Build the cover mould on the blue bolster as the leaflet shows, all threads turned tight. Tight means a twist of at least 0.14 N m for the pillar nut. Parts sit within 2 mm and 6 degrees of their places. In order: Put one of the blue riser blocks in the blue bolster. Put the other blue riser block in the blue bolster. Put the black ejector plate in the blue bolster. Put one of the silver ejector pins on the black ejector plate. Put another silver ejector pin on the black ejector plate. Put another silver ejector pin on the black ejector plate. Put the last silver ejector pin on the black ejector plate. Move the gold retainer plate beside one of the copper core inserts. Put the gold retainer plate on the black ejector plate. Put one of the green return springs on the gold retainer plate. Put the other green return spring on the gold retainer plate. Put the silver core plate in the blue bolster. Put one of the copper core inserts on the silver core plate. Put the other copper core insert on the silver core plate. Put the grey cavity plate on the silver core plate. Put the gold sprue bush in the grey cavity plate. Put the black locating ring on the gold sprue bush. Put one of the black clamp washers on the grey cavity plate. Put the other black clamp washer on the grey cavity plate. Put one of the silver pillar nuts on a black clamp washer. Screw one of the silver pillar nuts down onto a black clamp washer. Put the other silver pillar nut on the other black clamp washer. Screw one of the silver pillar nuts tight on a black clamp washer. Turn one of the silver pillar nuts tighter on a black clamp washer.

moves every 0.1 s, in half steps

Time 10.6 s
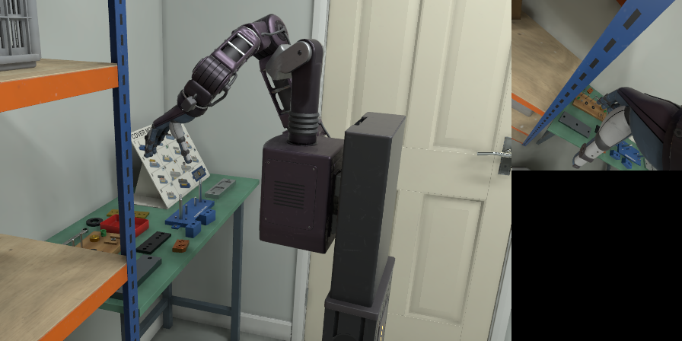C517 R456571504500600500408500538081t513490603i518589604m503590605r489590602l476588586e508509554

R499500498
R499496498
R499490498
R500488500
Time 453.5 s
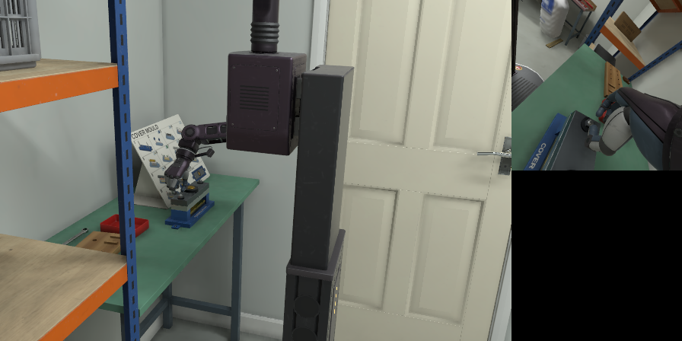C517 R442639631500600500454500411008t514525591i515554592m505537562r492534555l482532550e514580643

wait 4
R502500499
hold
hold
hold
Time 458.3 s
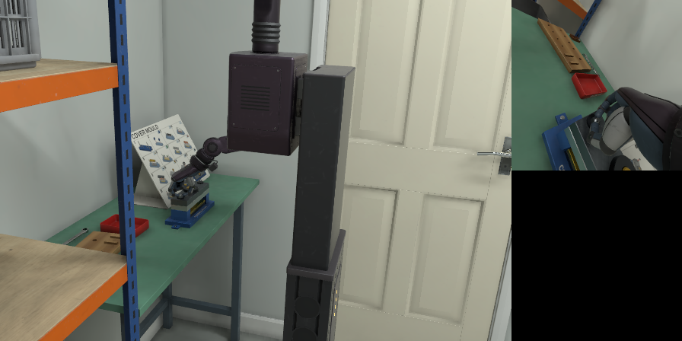C517 R443642631493600498403493477002t514529590i515550592m505538553r492535547l482535543e532582638

hold
Rt504520486i505479485r500501500
Rt501508496i501492496
Rt500499500i500501500r500499500
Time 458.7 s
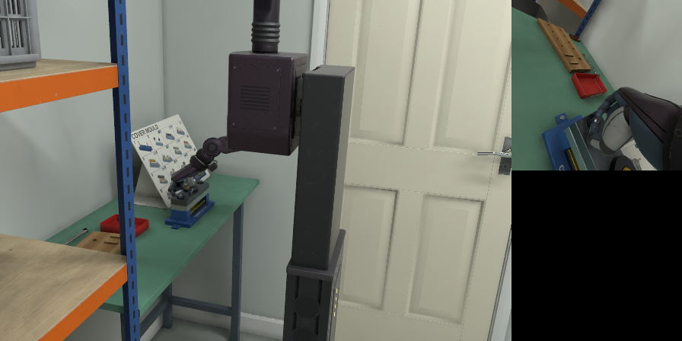C517 R443643631493600498403493477003t514529590i515550591m505538553r492536547l482535543e532582638

Rt500497500i500503500r500499500
Rt500495501i500505501
hold
R499506498499500498500
R499498498502500491500t500496502i499504502
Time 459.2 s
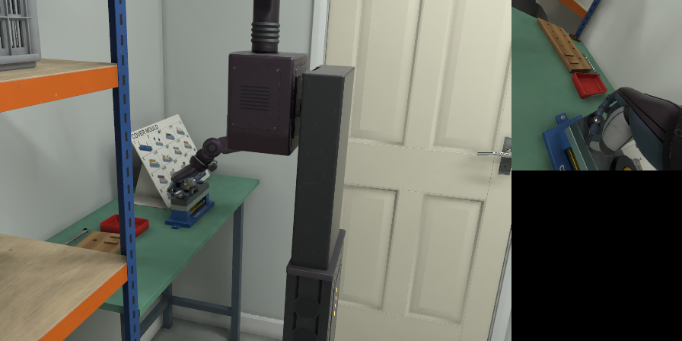C517 R443643631493600498403493477006t514526589i515553591m505538553r492535547l482535543e532582638

R499492498504500486500
R498492499504500491500i499503501
Rt501500500i500500499m500499502r500500502l500500501
Rt500501500m500499506l501498502
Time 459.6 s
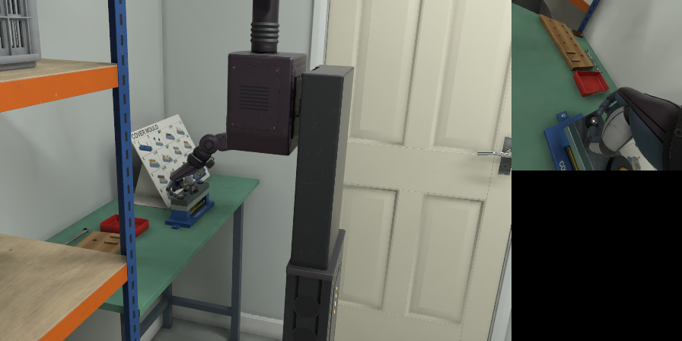C517 R443642632500600500403500477011t514523591i514556592m505537553r492535548l482535543e530582639

R501500498i500499500m500498506r500499505l500499504
Ri500499500m500500505r500499503l500499503
R499500498499500502500m500500504
R499502498497500505500m500501503r500500502l500500501
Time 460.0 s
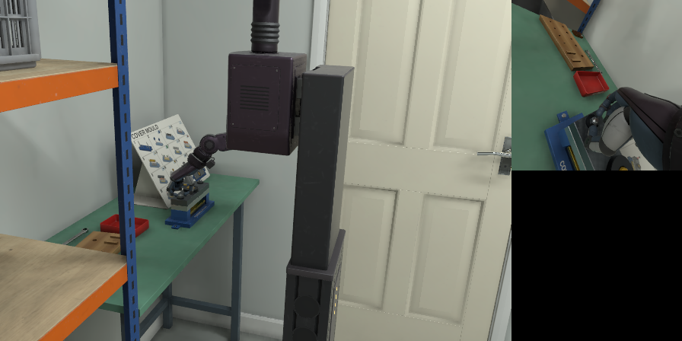C517 R443642632499600500403499477009t514524591i515555592m505536560r492534552l482533547e530582639

R499502498499498504500l500500501
R499502498499498504500l500500501
R499502498498500507500r500500502l500500501
R499500498500500506500l500500501
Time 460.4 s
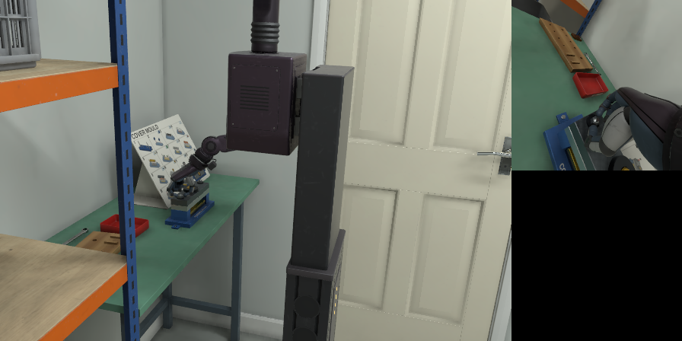C517 R443642631495600498403495476009t514524591i515555592m505537562r492534554l482533548e531582639

R499500498l500500501
Rl501500502
hold
Rt500505500i500495500
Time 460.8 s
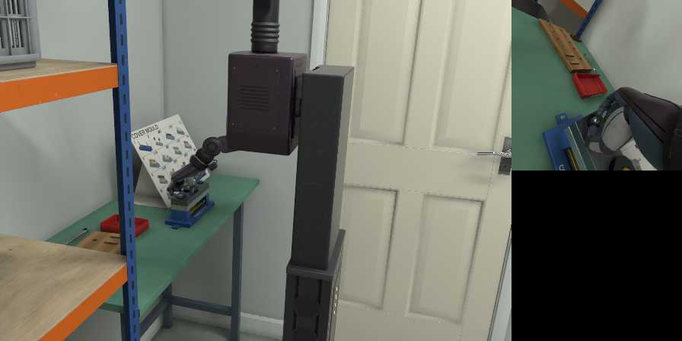C517 R443642632494600498403493476009t514524591i515555592m505537562r492534555l482533550e532582638

hold
Rt500502500i500495500
Rt501499499i500499499
Rt501506496i501493496m500500499r500500499l500500499
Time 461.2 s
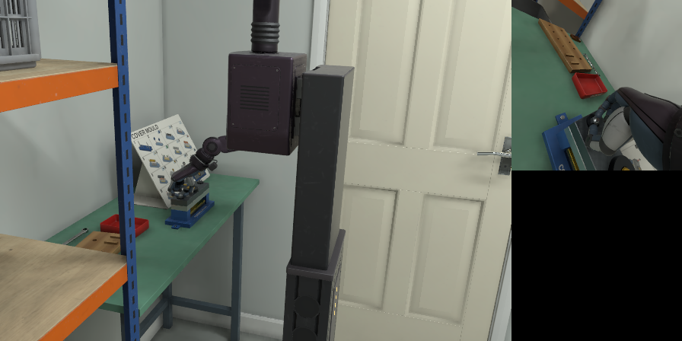C517 R443642632494600498403493476006t514525591i515551592m505537562r492534555l482533550e532582638

Rt502517490i503485490m500500497r500500498l500500498
Rt504526483i505478483r500500497
Rt504527481i505477481m500500497l500500498
Rt504528480i505476480m500500497r500500498l500500498
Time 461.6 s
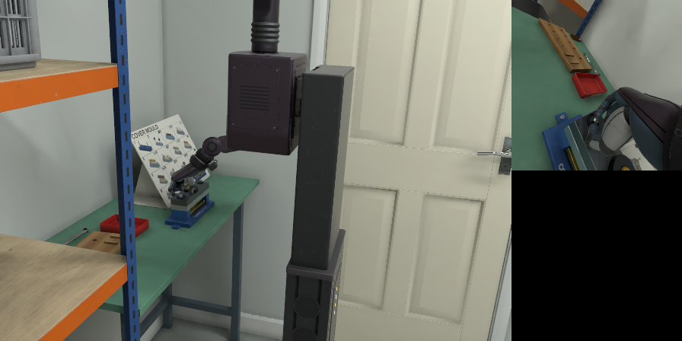C517 R443642632494600498403494476005t515526591i515551591m505537558r492534552l482533548e532582638

Ri506475480r500500498
Rm500500497r500500498l501500498
Rt504527479r500500498
Rm500500498r500500498l500501498
Rm500501498r500501498l500500498
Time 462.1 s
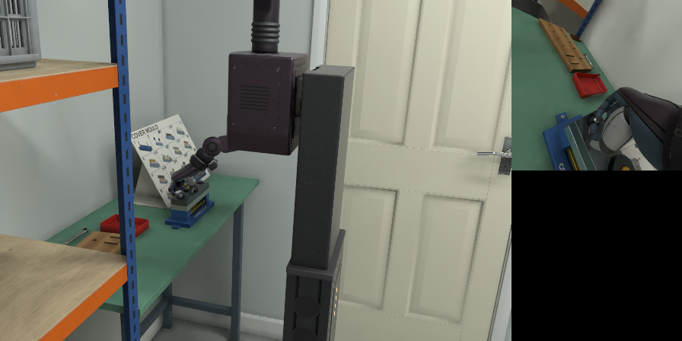C517 R444642632494600498403494476004t514527591i515551592m505537555r492534550l483533545e532582638

Rl500500498
Rr499501499l500501499
Rm500500499r499501499l500501499
hold
Rr500501499l500501499
Rr500501499
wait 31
R497506497
R496512495498502501500
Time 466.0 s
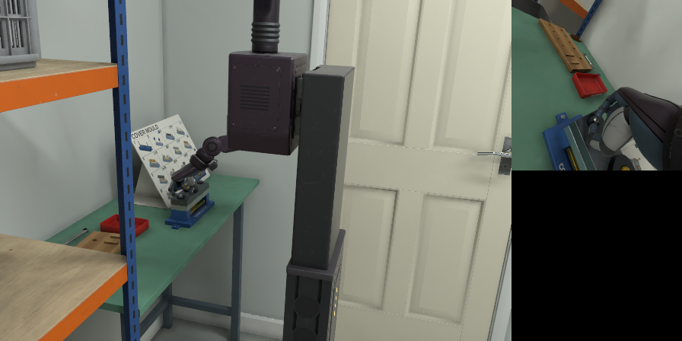C517 R444642632494600498403494476005t514527591i515551592m505538552r492536547l482535542e532582638

R496512495500516500500
R496512495500530500500
R498512494500538500500
R498512494499540498500
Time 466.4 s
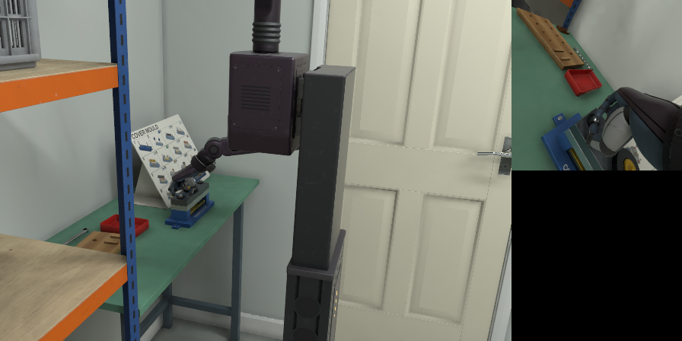C517 R444642632493600500400493494005t514527591i515551592m505538552r492536547l482535542e534587633

R497512497499540498500
R497512497500536500500
R497510497500524500500
hold
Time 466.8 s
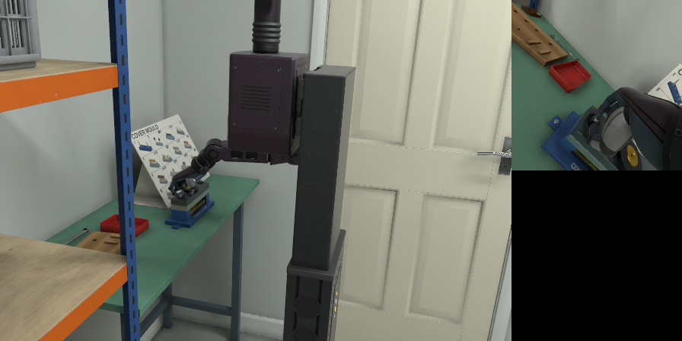C517 R444642632493600501402493519005t514527591i515551592m505538552r492536547l482535542e536595623

hold
hold
hold
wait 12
R497510497500518500500
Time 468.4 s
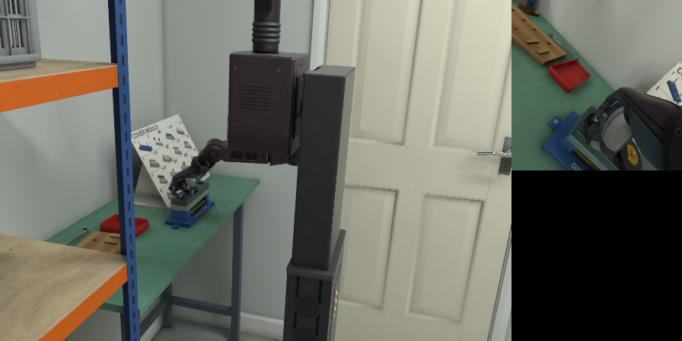C517 R444642632493600501402493519005t514527591i515551592m505538552r492536547l482535542e536595623

R497510497500534500500
R497510497499540498500
R495510497499540498500
R495510497500540500500
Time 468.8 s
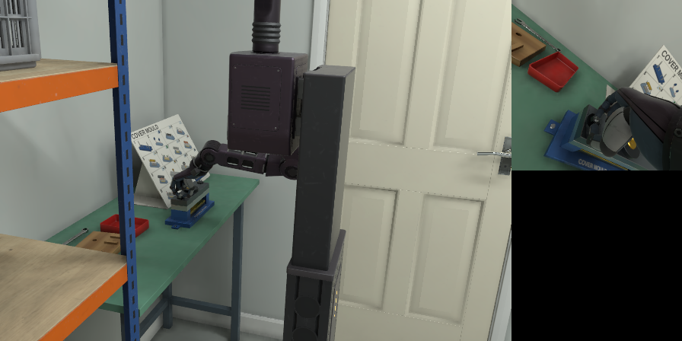C517 R444642632494600503412493548002t513529589i515550591m505538552r492536547l482535542e534603611

R497510497502538499500t505527480
R497510497500524500500t505525482i506473478
Ri507473478
R497510497499502498500
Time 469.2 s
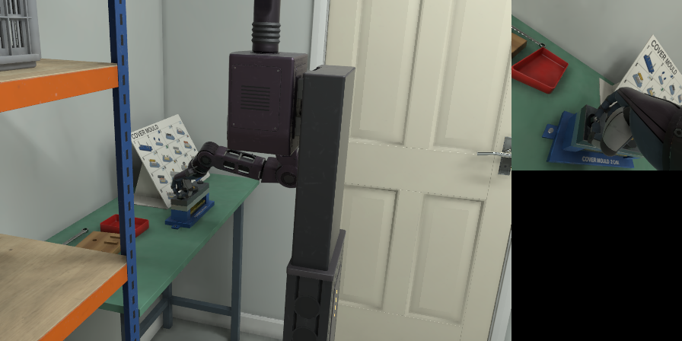C517 R444642631494600504420493560002t513530589i515551591m505538552r492536547l482535542e531607603

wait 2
Rt505520488i505478485
Rt502507497i502491496
Rt500499500i500501500
Rt500497500i500503500
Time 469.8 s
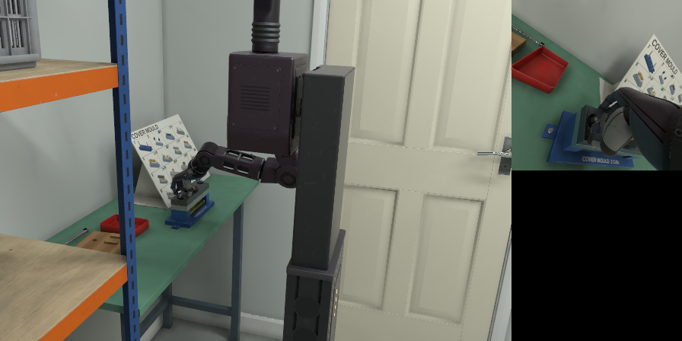C517 R444643632494600504420493560003t512529589i516551591m505538552r492536547l482535542e531607603

Rt500496500i499505500
Ri499504501
R499504498499500498500t500497501
R498498501496500493500i499503502
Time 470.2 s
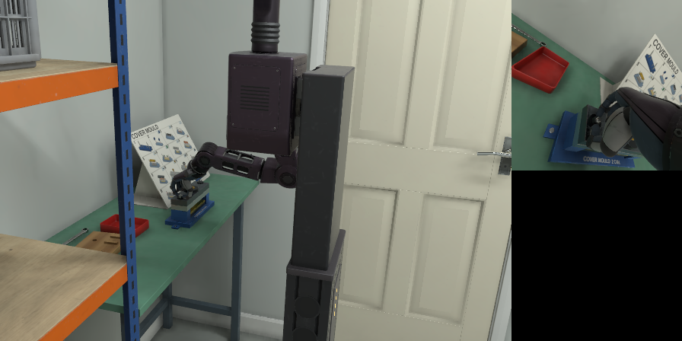C517 R444643631495600503420494560007t512525589i515553590m505538552r492536547l482535542e531607603

R498492501492500488500t500498501i499504502
R498492499493500491500
Rt501499500i500500501m500499503r500499502l500499502
Rt501500501i500499500m500500505r500499503
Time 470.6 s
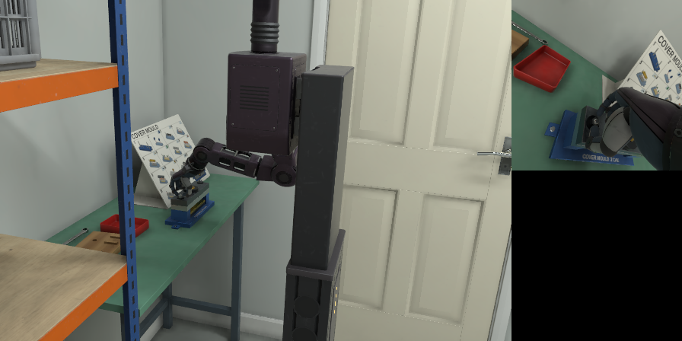C517 R444642631500600500420500560010t513524589i514556592m505537554r492535548l482535543e528607605

Rt501500501i500498499m500500505r500497504l501498505
R500500500500494500500t501500501m500500505r500499505l500499503
R500500500500462500500m500500504
R498500499500428500500m500499504r500501503l500500501
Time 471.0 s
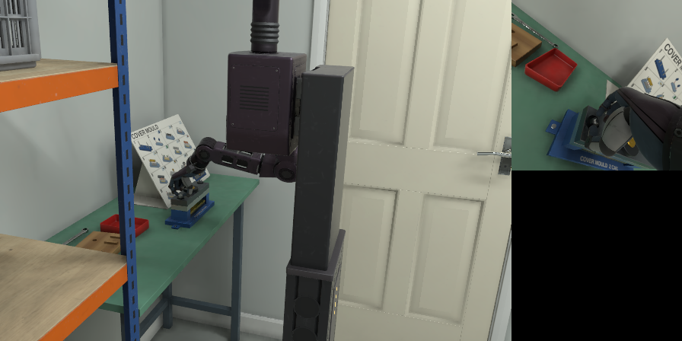C517 R444642631500600500410500544009t514524591i515555591m506537560r492534553l482533547e530604610

R498500499500412500500r500500502l500500501
R498500499500410500500r500500502l500500501e504426609
R498500499498410501500l500500501
R498498499498416501500l501499502e474434576
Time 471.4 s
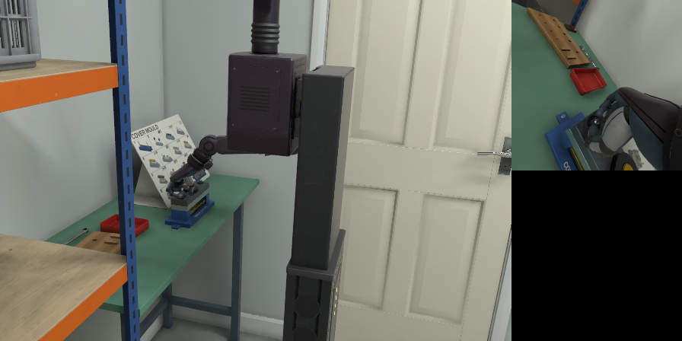C517 R443642631501600500401501486009t514524591i515555591m506536562r492534555l481533548e531589632

R498498501499448502500
R498498501497482505500
R499500498498498507500
R501502498498500507500
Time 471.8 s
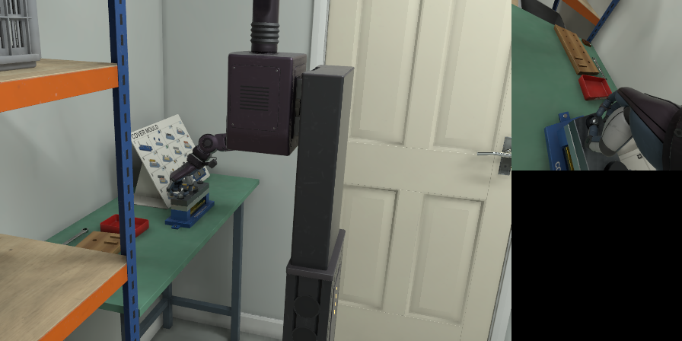C517 R443642631497600499407497464009t514524591i515555591m506536562r492534555l482532550e529585637

R501502498497500505500
R499502498497500505500
R498500499
hold
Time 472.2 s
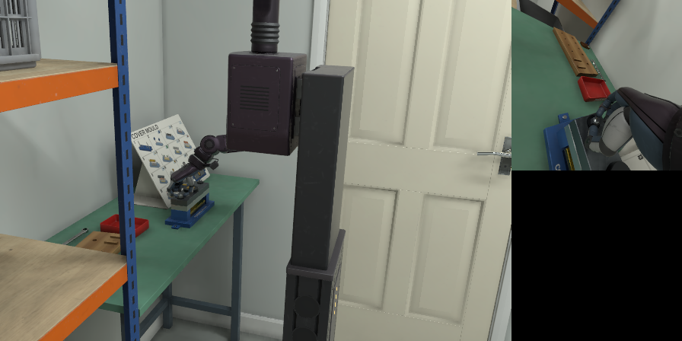C517 R443642631494600497407493464009t514524591i515555591m506536562r492534555l482532550e531585636

hold
Rt501505500i501495500
hold
Rt500500499i500495500
Ri499500500
